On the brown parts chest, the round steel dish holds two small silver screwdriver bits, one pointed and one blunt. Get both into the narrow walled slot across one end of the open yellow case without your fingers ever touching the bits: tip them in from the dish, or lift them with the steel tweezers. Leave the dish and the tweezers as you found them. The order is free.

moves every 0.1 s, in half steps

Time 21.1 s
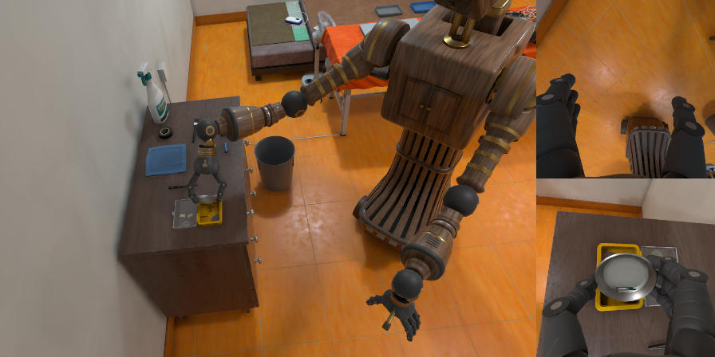C550 R430758449491576436402480490067t500456645i523534647m500540647r477534647e511722524 L576799354500600500424500566126t500576645i523426647m500426647r477426647e632740419

R499502497490496497500
R499504497488496498500
R501504498486496497500
R501502503483496498500
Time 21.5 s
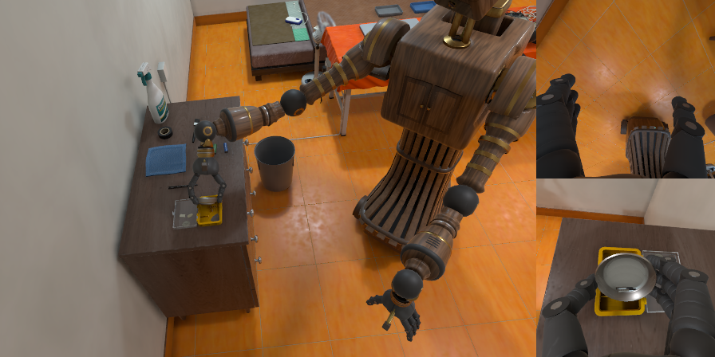C550 R430759448496569428402482489067t500456645i523534647m500540647r477534647e510721525 L575799354500600500424500566126t500576645i523426647m500426647r477426647e632740419

R501502507478498502500
R501508510471500502500
R502510513465500501500
R501510514461500501500
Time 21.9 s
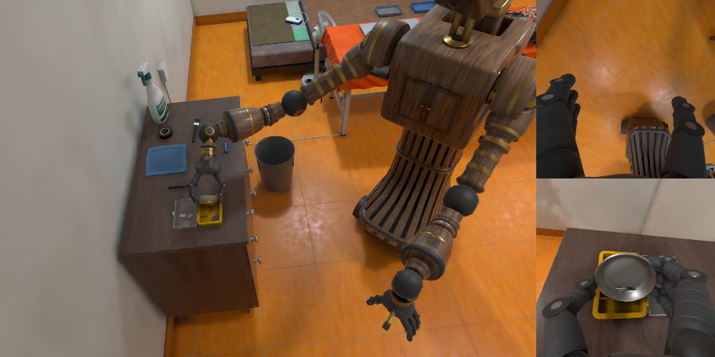C550 R430760449495554416403479492067t500456645i523534647m500540647r477534647e511727532 L575799354500600500424500566126t500576645i523426647m500426647r477426647e632740419

R501508514460500503500
R501504514461500504500
R502500513461500504500
R504498514461500504500 L502498501
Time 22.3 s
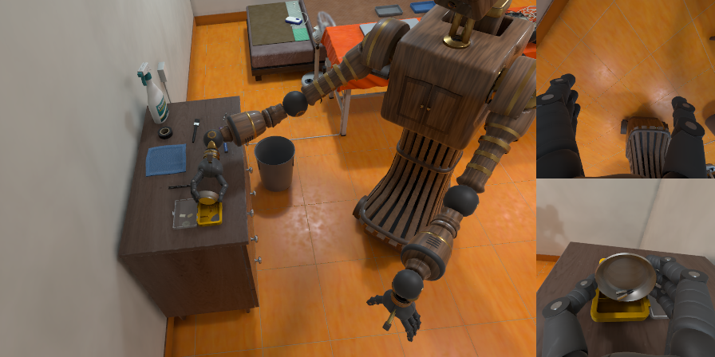C550 R430761452494528404403475499067t500456645i523534647m500540647r477534647e513732537 L576800354500600500424500565126t500576645i523426647m500426647r477426647e632740419

R503498515464500503500
R499498511477502501500 L497500501
hold
hold
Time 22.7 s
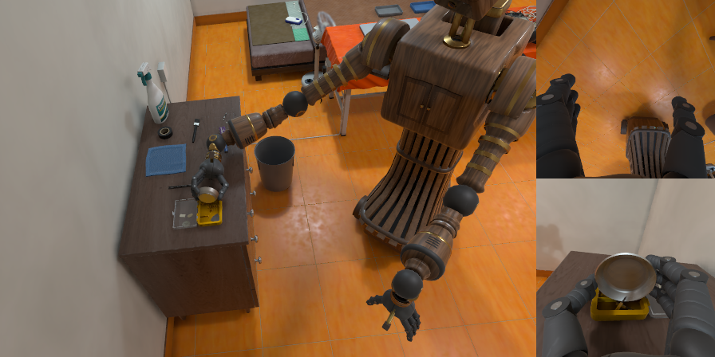C550 R430760454493511401403474504067t500456645i523534647m500540647r477534647e513731537 L576800354500600500425500566126t500576645i523426647m500426647r477426647e632740419

R502498501
L500498500
hold
R502498496 L503498499
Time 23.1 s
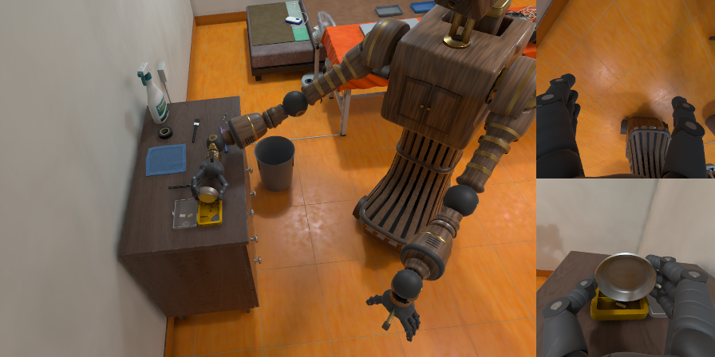C550 R430760454493511401403474504067t500456645i523534647m500540647r477534647e513731537 L575799354500600500425500566126t500576645i523426647m500426647r477426647e632740419

R502496496507498499500
R501494498519498499500
R499488506530496499500 L500500500
R499486513540496497500
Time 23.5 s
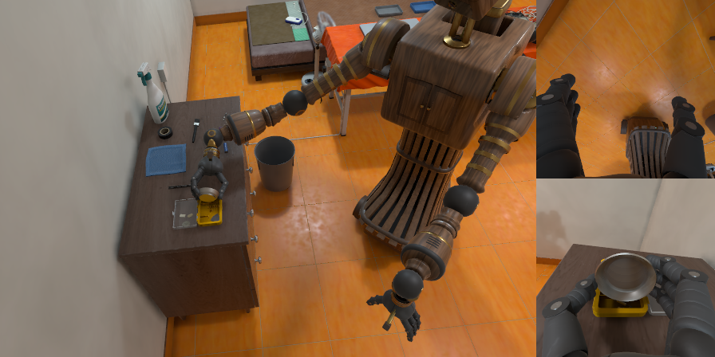C550 R430759454496527404403475497067t500456645i523534647m500540647r477534647e513732538 L576799354500600500424500566126t500576645i523426647m500426647r477426647e632740419

R497482521547494498500
R498484529549492498500
R496486537551492498500
R497490539550492500500
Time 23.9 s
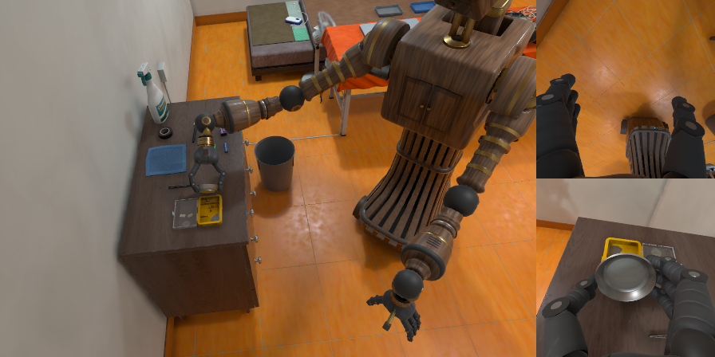C550 R429757461501560420403480484067t500456645i523534647m500540647r477534647e510726538 L576799354500600500424500566126t500576645i523426647m500426647r477426647e632740419

R497494542550492500500
R499498547552490501500
R499500552551490503500
R499502552551490503500 L500500500
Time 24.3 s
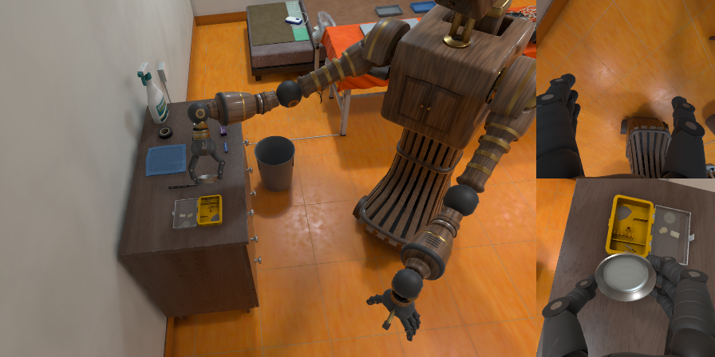C550 R429758473504585448405487472067t500456645i523534647m500540647r477534647e507717533 L576799355500600500425500566126t500576645i523426647m500426647r477426647e632740419

R500506550550490505500 L500500500
R501506553550488505500
R499508559552488506500 L503498499
R499508564549490506500
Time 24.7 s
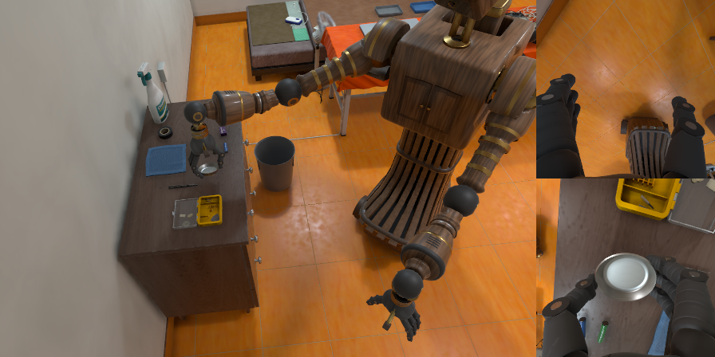C550 R428759486503599483408496461067t500456645i523534647m500540647r477534647e506710527 L576799354500600500424500565126t500576645i523426647m500426647r477426647e632740419

R501512564545490506500
R500516562537490507500
R499524547523492504500
R500530532511496501500 L499500502
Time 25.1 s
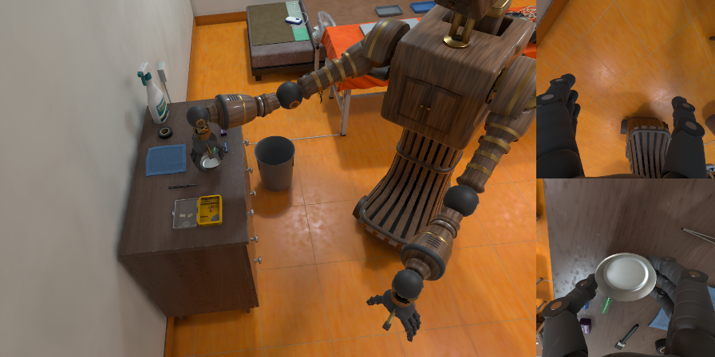C550 R428764498500600506411503455067t500456645i523534647m500540647r477534647e507713526 L576799354500600500424500566126t500576645i523426647m500426647r477426647e632740419

R500530516
R502528505502498501500
R500520500 L500498500
R501512498
